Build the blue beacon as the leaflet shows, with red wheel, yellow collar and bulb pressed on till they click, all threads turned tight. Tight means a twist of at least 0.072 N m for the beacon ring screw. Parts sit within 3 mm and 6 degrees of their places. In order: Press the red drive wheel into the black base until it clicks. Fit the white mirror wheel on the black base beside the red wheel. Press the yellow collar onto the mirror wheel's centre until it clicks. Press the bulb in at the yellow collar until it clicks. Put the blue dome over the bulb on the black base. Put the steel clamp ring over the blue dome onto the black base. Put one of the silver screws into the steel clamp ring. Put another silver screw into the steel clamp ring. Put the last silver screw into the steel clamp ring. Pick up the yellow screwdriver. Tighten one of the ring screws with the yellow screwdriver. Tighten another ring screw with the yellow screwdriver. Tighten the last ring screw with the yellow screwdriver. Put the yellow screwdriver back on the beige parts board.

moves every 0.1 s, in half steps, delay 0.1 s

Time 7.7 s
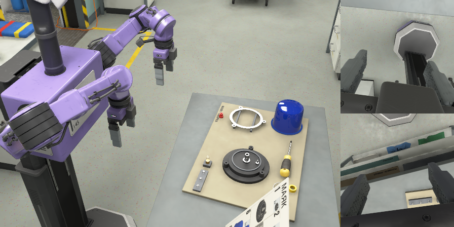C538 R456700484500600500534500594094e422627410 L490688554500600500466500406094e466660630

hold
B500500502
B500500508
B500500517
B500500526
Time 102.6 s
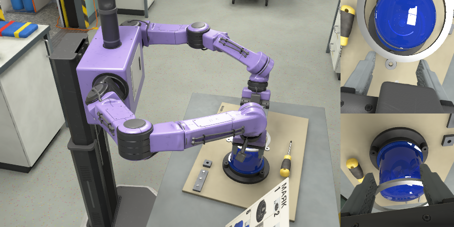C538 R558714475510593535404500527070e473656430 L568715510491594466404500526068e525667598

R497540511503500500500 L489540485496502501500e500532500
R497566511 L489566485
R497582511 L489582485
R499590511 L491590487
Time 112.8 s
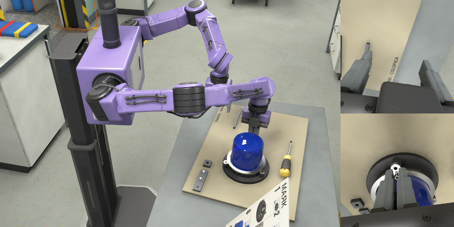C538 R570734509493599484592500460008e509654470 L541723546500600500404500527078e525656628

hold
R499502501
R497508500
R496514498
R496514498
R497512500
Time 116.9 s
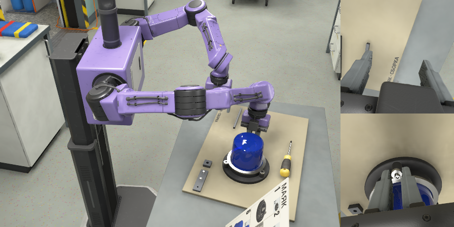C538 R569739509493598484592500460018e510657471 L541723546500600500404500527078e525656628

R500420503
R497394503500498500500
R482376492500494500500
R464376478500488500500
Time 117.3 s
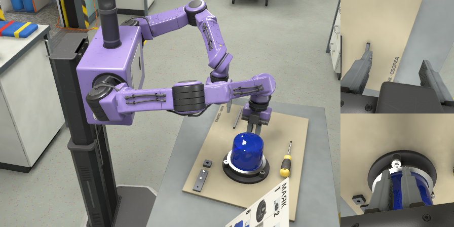C538 R569729509493598484592500460018e508652470 L541723546500600500404500527078e525656628

R434402457500480500500
R408432440500472500500
R391464426500468503500
R380484420500464503500
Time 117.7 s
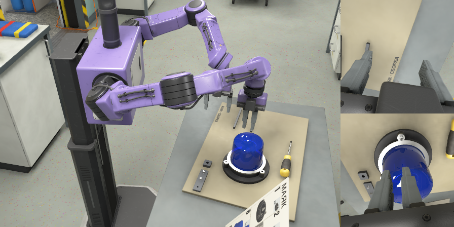C538 R562712504495599484595499469018e500641462 L541723546500600500404500527078e525656628

R377496417500464503500
R376500418499464501500
R377504417499464501500
R377512420499464501500
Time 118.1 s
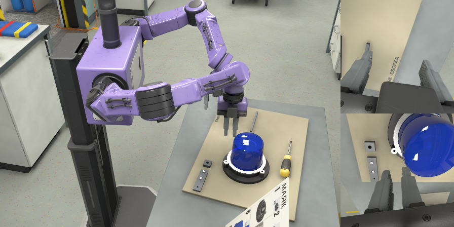C538 R543709491498599483599499488018e484638444 L541723546500600500404500527078e525656628

R388538426500466503500
R401568438500470503500
R430602458500478503500
R457624476
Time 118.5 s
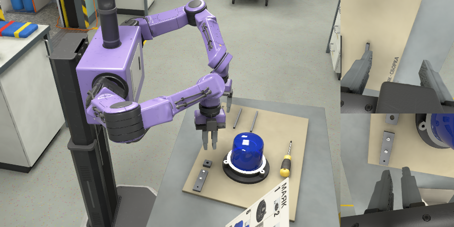C538 R525714479502598483600499506018e465644430 L541722546500600500404500527078e525656628

R479628489
R490618498
R494590500
R497562500
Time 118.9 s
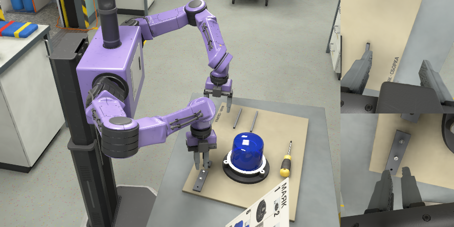C538 R520735476501598483599501512018e466653428 L541723546500600500404500527078e525656628

R499534501
hold
hold
R500502500
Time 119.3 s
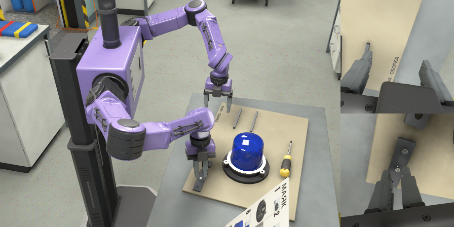C538 R519741476502598483599500512018e467654428 L541723546500600500404500527078e525656628

hold
hold
hold
R500510500
R501520499
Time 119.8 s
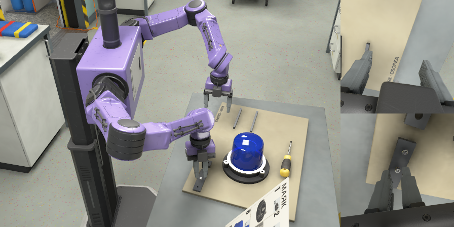C538 R519742476502598483599500512018e467654428 L541723546500600500404500527078e525656628

R501526499
R501524499
R500516500
hold
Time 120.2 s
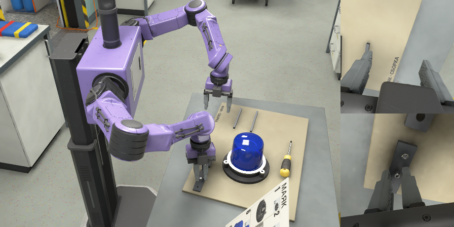C538 R520745476502598483599500512018e468655428 L541723546500600500404500527078e525656628

hold
hold
R500500500500498500482
hold
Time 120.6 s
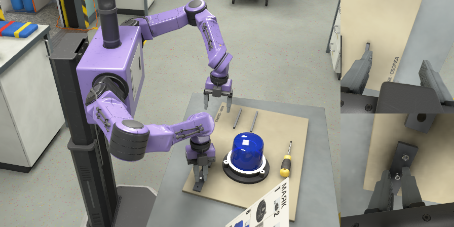C538 R519746476502598483599500512013e469655428 L541723546500600500404500527078e525656628

hold
hold
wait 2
R500478500
R503458500500498500500
